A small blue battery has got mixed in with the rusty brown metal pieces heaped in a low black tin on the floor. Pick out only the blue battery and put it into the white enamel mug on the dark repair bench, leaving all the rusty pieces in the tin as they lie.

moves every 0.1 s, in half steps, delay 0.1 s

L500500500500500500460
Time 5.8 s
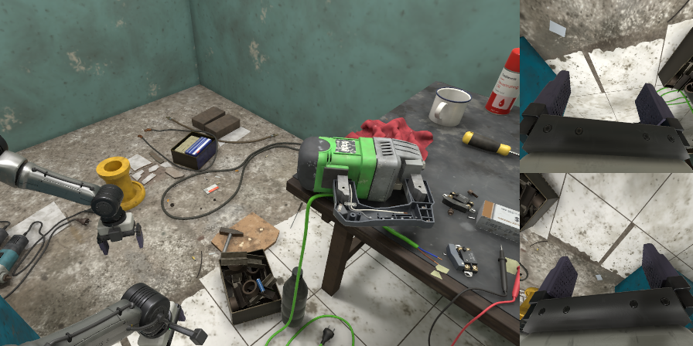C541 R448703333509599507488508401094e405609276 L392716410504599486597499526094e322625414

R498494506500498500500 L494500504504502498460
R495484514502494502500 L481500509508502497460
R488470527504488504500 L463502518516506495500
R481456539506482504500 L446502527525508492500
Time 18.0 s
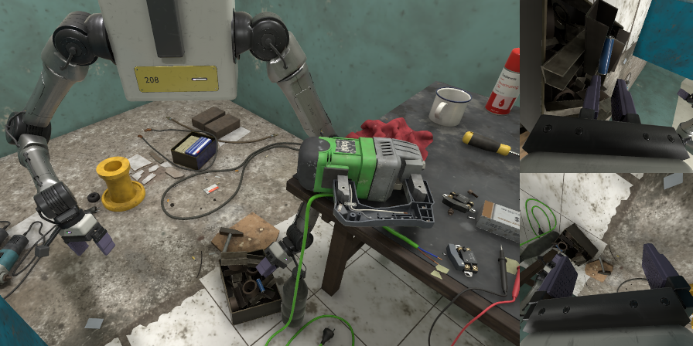C541 R385693390531594487408534522094e322640461 L500753413428553456455415471019e551652456

hold
L495508494499500498500
L491514489
L487518487
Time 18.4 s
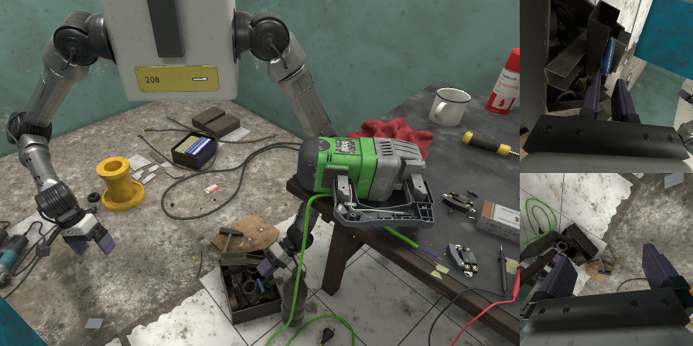C541 R385693390531594487408534522094e322640461 L499754413428554456454416471019e550653456

L489520489
L489516489
L490512490
L491508492
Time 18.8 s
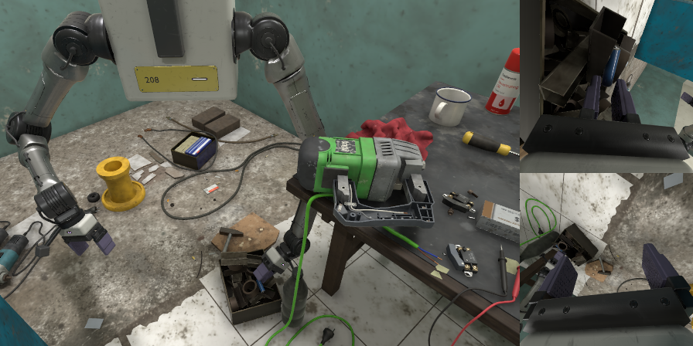C541 R385693390531594487408534522094e322640461 L497758410428554456455416471019e543656453

L491506495
hold
L497502500
hold
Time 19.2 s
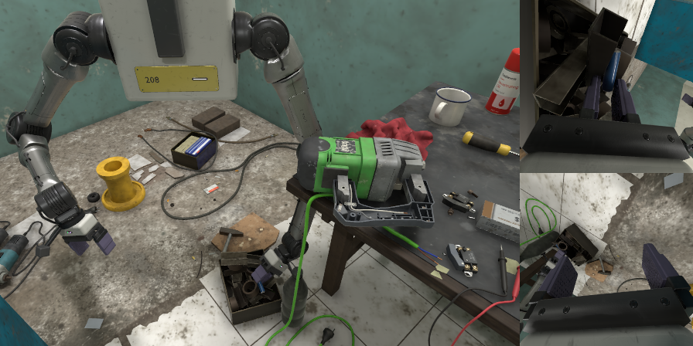C541 R385693390531594487408534522094e322640461 L496759409428554456454416471019e541657452

hold
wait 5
L499502498498500501495
hold
hold
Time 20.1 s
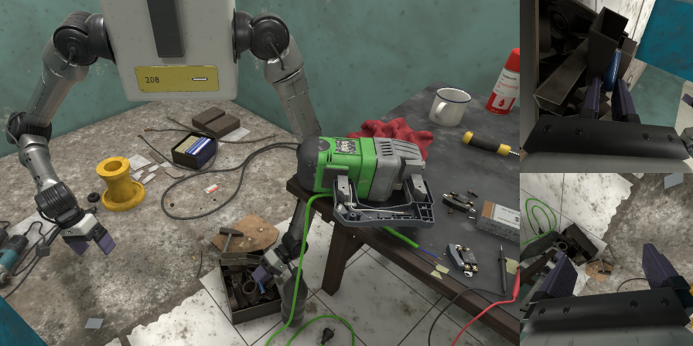C541 R385693390531594487408534522094e322640461 L496759409428554456455416472019e541657452

L497498500500500500495
L497498500500500500495
hold
L500502500500500500496
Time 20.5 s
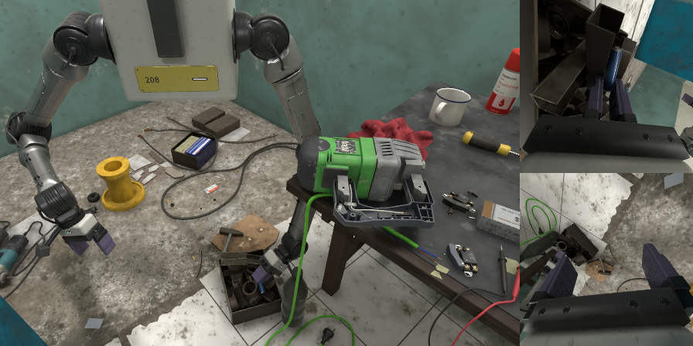C541 R385693390531594487408534522094e322640461 L495759409428553455455415472013e541657452

L500502500500500500496
hold
hold
L500488500
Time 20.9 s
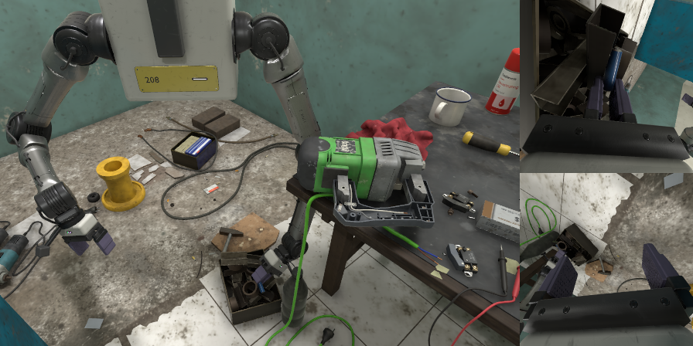C541 R385693390531594487408534522094e322640461 L495759409428553455455415472013e540657452

L502476503502500499500
L507466505502500493500
L506460508504500489500
L502460509508498481500
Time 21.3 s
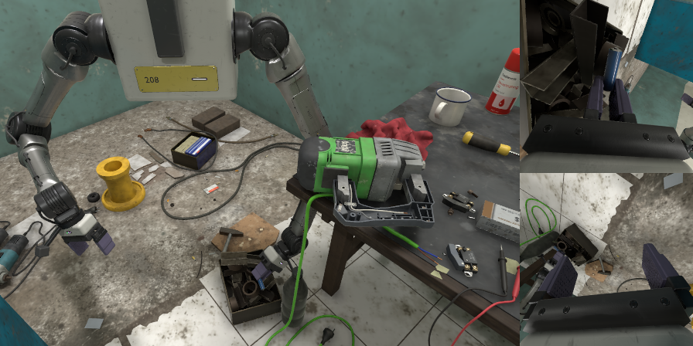C541 R385693390531594487408534522094e322640461 L496754410430556456452417471013e547654454

L497464510511498476500
L493464511513498472500
L494464512512498470500
L496462511512498467500
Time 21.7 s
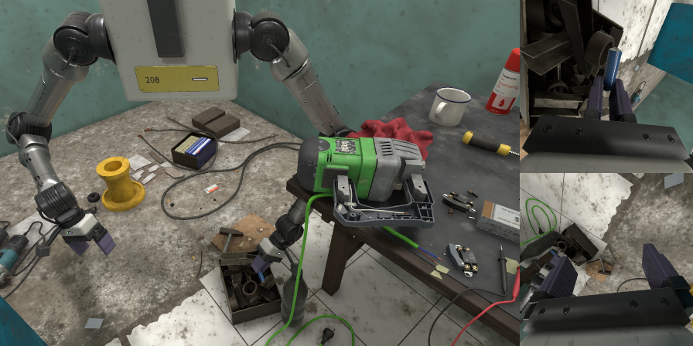C541 R385693390531594487408534522094e322640461 L495746412443572460438430463013e559647460

L497462512512496467500e515488526
L497462512512496467500e509492518
L499464511512496467500
L497464510514498469500
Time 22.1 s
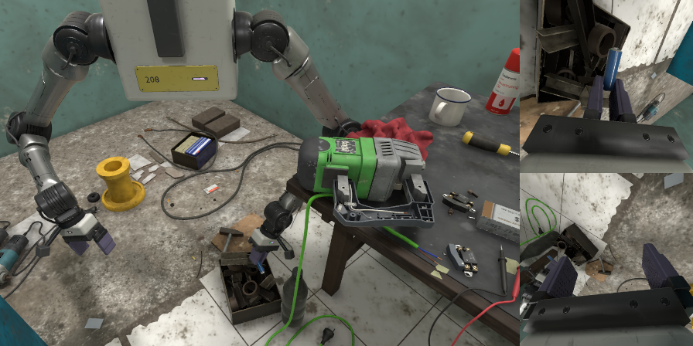C541 R385693390531594487408534522094e322640461 L495738415463587467425451456013e562645466

L497464512514498469500
L499466511510496471500
L497472510510496477500
L498482507508498484500
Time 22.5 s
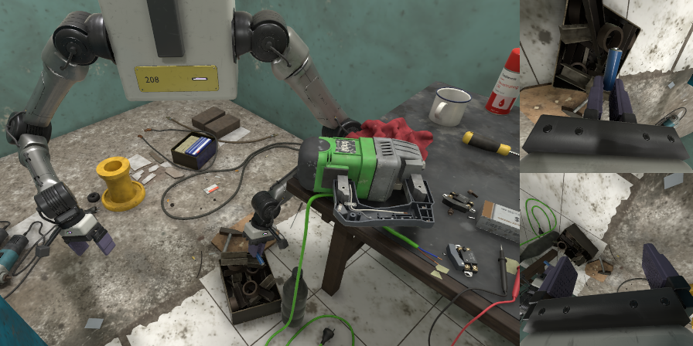C541 R385693390531594487408534522094e322640461 L494730417483595474418472451013e562645466

L500488503504500489500
hold
L500498500500500497500
hold
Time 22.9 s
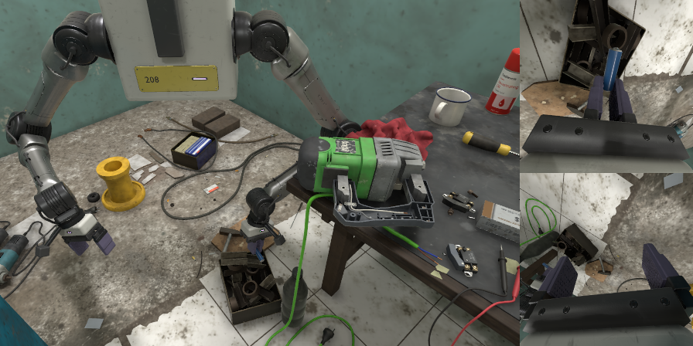C541 R385693390531594487408534522094e322640461 L494728418489597477416479450013e561645466

hold
L506496513500502497500
L514492530499504493500
L524486550499506488500
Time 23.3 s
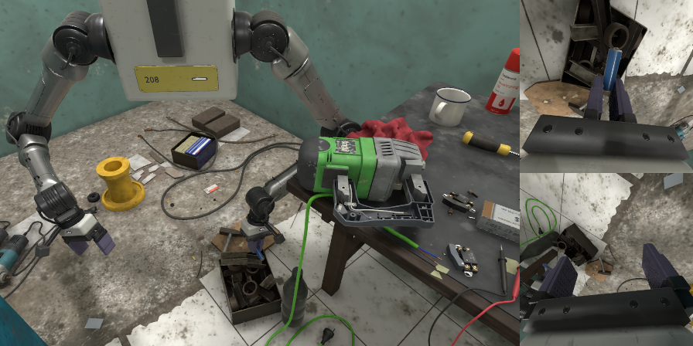C541 R385693390531594487408534522094e322640461 L495727419491597477415480451013e561645466

L532480569499510486500
L542474592499512483500e538464539
L552468604501516479500
L558466609503518478500
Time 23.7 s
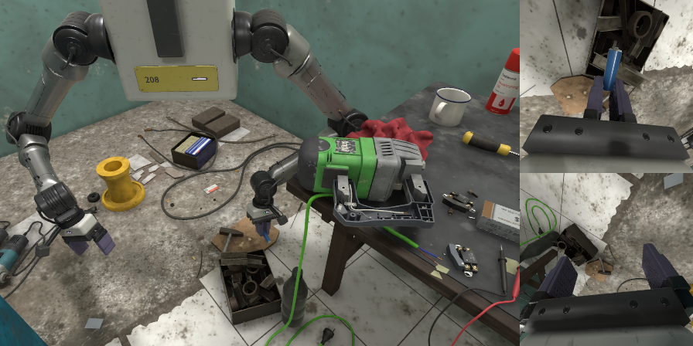C541 R385693390531594487408534522094e322640461 L504722438502597477409492459013e570638476

L560464611504518476500
L562462611505520478500
L562462611508520478500e541440529
L568460609510522480500e540436519
